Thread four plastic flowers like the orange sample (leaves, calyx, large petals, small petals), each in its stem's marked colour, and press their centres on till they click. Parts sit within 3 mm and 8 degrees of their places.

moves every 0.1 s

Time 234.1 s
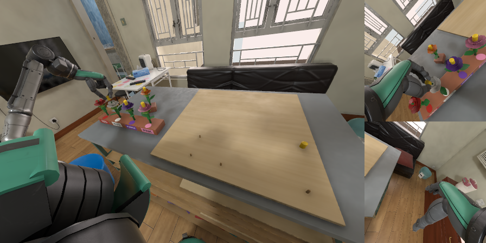C538 R624520240500600500570500572096t515488623i521606624m504606625r487607622l472604602e601523155 L404551380501600502437502422007t514466624i524443625m506443625r490458559l479460553e389546291 E545530

hold
hold
L502501500
L503502501
hold
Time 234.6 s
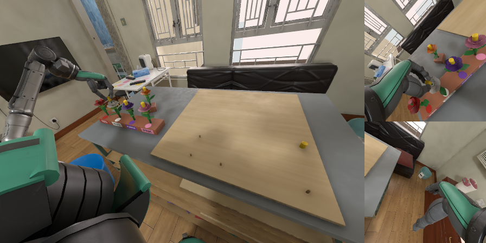C538 R624520240500600500570500572096t515488623i521606624m504606625r487607622l472604602e601523155 L405552380501600501437502422007t514466624i524443625m506443625r490458559l479460553e389546291 E545530

hold
L500500500t503494498
hold
hold
L500501500
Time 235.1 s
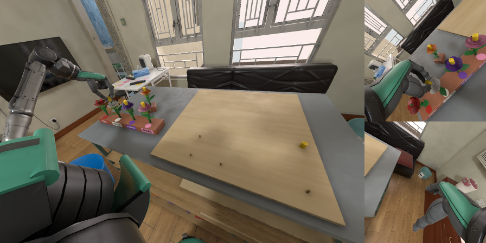C538 R624520240500600500570500572096t515488623i521606624m504606625r487607622l472604602e601523155 L405552380501600501437502422007t515466624i525443626m506443625r490458559l479460553e389546291 E545530

L500502500
L500503500
L499503500
L499504499
L500504499
